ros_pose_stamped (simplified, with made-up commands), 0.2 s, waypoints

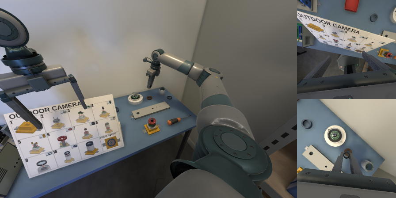R 635 -579 143, 25 5 -97, 24 -97 1, 24. L 522 -20 289, 0 0 -100, 0 -100 0, 128. Base. Camera 118 -64 554, 57 -56 -60, -70 -72 0
right_pose: {position: {x: 0.6350, y: -0.5792, z: 0.1425}, orientation: {x: -0.985, y: -0.119, z: -0.128, w: 0.010}}
right_gripper: {position: 0.0245}
left_pose: {position: {x: 0.5217, y: -0.0197, z: 0.2891}, orientation: {x: -1.000, y: 0.000, z: 0.001, w: 0.001}}
left_gripper: {position: 0.1280}
base: {forward: 0.0000, left: 0.0000, turn_left: 0.000}

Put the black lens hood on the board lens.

right_pose: {position: {x: 0.5819, y: -0.5322, z: 0.1421}, orientation: {x: -0.966, y: -0.225, z: -0.123, w: 0.028}}
right_gripper: {position: 0.0196}
left_pose: {position: {x: 0.5218, y: -0.0196, z: 0.2892}, orientation: {x: -1.000, y: 0.000, z: 0.001, w: 0.001}}
base: {forward: 0.0002, left: -0.0002, turn_left: 0.000}
